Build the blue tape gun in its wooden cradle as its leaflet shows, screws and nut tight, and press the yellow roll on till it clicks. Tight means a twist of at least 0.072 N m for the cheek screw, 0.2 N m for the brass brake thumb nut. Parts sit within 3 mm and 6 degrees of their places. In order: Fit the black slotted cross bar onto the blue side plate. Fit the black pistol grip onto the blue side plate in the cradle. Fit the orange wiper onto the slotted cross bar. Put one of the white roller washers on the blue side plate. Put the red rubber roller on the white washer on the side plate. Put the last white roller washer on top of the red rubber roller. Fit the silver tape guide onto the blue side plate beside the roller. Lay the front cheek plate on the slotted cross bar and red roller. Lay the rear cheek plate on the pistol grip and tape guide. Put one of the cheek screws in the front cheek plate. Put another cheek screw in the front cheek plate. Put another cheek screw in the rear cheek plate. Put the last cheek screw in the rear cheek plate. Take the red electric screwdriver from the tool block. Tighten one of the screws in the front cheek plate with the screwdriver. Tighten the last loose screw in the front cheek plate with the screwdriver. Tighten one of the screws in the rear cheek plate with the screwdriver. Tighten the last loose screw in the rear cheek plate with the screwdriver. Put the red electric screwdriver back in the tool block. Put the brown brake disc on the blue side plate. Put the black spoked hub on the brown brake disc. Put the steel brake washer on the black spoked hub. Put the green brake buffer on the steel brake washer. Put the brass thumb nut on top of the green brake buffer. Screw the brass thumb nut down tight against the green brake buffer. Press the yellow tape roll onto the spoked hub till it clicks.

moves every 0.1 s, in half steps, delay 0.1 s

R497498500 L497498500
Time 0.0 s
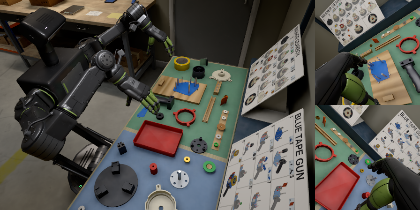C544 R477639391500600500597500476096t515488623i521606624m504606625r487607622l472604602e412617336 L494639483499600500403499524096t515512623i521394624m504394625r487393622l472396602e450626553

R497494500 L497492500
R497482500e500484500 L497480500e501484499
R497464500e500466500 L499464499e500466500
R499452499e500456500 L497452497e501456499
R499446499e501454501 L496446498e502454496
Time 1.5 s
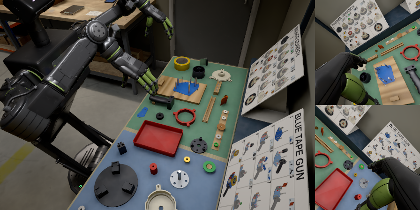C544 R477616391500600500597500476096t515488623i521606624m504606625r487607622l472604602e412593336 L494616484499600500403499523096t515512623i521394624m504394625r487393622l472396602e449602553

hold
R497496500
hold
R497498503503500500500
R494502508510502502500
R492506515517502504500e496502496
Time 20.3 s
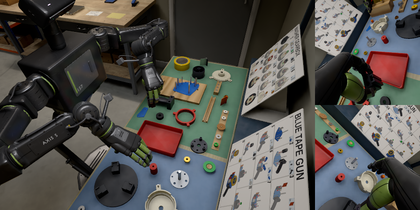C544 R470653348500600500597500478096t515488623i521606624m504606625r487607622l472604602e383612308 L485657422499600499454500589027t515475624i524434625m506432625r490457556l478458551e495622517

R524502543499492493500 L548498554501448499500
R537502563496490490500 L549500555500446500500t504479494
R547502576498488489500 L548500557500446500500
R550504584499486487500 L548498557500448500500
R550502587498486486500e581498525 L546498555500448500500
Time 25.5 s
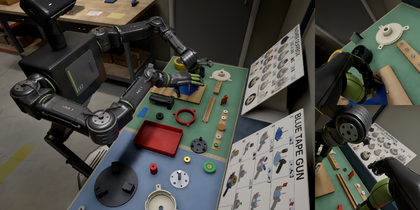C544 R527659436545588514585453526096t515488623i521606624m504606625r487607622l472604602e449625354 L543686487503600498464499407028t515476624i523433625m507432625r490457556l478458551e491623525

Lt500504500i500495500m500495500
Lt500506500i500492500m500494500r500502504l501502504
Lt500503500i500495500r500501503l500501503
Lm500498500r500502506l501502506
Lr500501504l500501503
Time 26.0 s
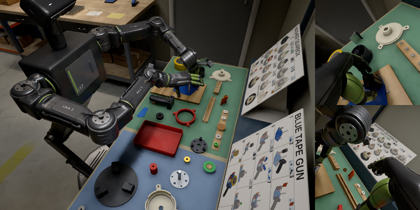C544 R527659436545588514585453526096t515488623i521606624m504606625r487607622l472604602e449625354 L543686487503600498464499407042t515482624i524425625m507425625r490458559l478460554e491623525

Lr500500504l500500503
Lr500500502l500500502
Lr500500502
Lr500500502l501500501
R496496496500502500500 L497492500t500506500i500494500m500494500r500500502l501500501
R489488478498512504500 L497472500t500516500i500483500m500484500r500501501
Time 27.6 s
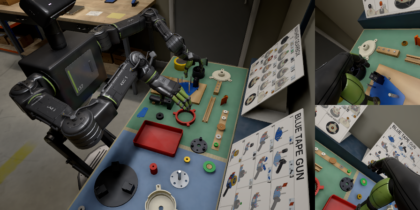C544 R507643395517598493590482460096t515488623i521606624m504606625r487607622l472604602e441611341 L537670481501600497412500453074t514498624i524409625m507409625r490460566l479461559e482616538

R460466413509542516500e468456473 L472494474500554500500
R465468424508538515500e463434477 L472496477500554500500
R468470434508534512500e464440481 L472498477500552500500
R473476446507526507500e468454485 L472498477500552500500
R480484456505520506500e474466489 L470498476500552500500
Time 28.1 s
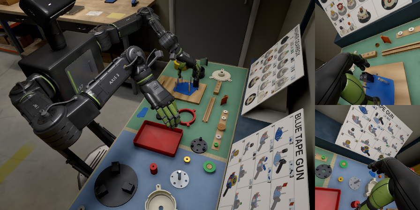C544 R498635374502600498572497431096t515488623i521606624m504606625r487607622l472604602e432599333 L530670474500600498400500501074t514498624i524409625m507409625r490460566l479461559e476616545

R489490475e486478496 L472498474500552500500
R495496491501504501500e497494500 L473498476500554500500
R497498500 L472498477500554500500
L472496477500552500500
L470496476500552500500
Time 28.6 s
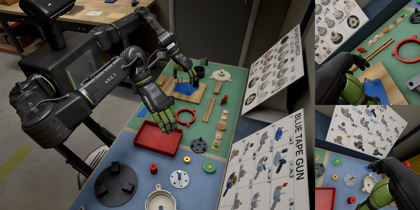C544 R496634370499600500567500426096t515488623i521606624m504606625r487607622l472604602e428594331 L523670468499600499413499549074t514498624i524409625m507409625r490460566l479461559e471617550

L470498476500554500500
L470498476499554499500
L473498476499552499500
L473498476501552499500
L470498476501554499500
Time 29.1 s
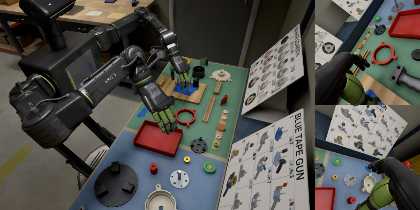C544 R496634370500600500567500426096t515488623i521606624m504606625r487607622l472604602e428594331 L516670461499600500447500585074t514498624i524409625m507409625r490460566l479461559e471617550

Re500500500 L472500477500554500500e518494484
L472502477500554500500
L473504476499554499500
L473508476499554499500
L476514479500552500500
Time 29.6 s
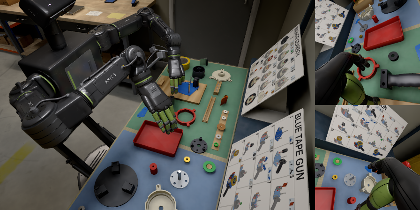C544 R496634370500600500567500426096t515488623i521606624m504606625r487607622l472604602e428594331 L509671455500600500496500600074t514498624i524409625m507409625r490460566l479461559e476617545

L478520482501552499500
L484528488501550499500
L489534491499542499500
L493536495499524499500
L497536500500508500500e508504491
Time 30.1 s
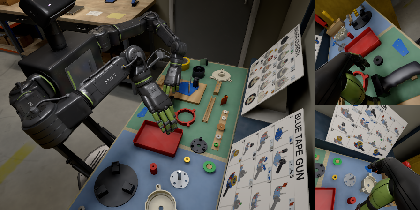C544 R496634370500600500567500426096t515488623i521606624m504606625r487607622l472604602e428594331 L505679451500600500538500592074t514498624i524409625m507409625r490460566l479461559e483620538

L497522500e505504493
Le501500499
hold
L497496500
L497502500
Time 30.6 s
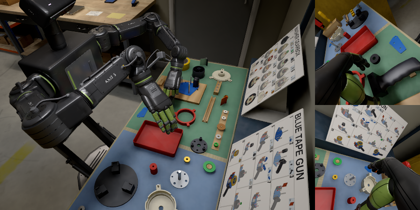C544 R496634370500600500567500426096t515488623i521606624m504606625r487607622l472604602e428594331 L505683451500600500540500592074t514498624i524409625m507409625r490460566l479461559e484621536

L500518500
L501532499
L501534499
L499528499
L499514499
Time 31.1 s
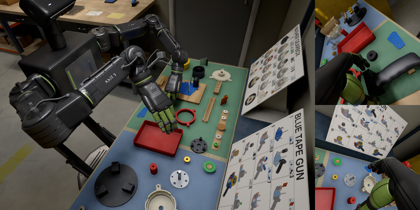C544 R496634370500600500567500426096t515488623i521606624m504606625r487607622l472604602e428594331 L506689451500600500539500592074t514498624i524409625m507409625r490460566l479461559e484623535

hold
L497498500
Lt501494500i500506500m500505500
hold
Lt500494500i500505500m500505500
Lt500495500i500505500m500505500
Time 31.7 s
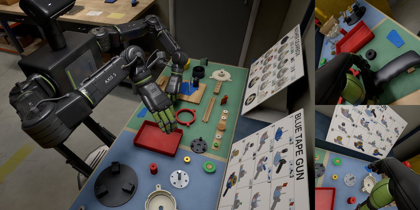C544 R496634370500600500567500426096t515488623i521606624m504606625r487607622l472604602e428594331 L506691451500600500539500592064t515492624i524414625m507413625r490460566l479461559e484624535

Lt500495500i500505500m500505500
Lt500495500i500505500m500505500
Lt500501500i499500500m500505500
Lt500492500i499504500m500503500
Lt502473496i499513499m499511498r500500497l500500498
Lt503456488i499521497m499518495
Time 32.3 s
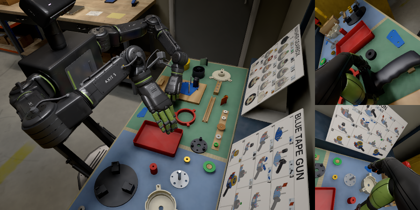C544 R496634370500600500567500426096t515488623i521606624m504606625r487607622l472604602e428594331 L506691451500600500539500592056t515489624i523419625m507419625r490460566l479461559e484624535

L497496497t504454485i498523495m499522493r500500497l501500497
L497486497t504453483i498526494m499524492r500500497
L497474500t505454484r500500497l501499498
L497464500r500500497l500500498
L497460500r500500497l500500498
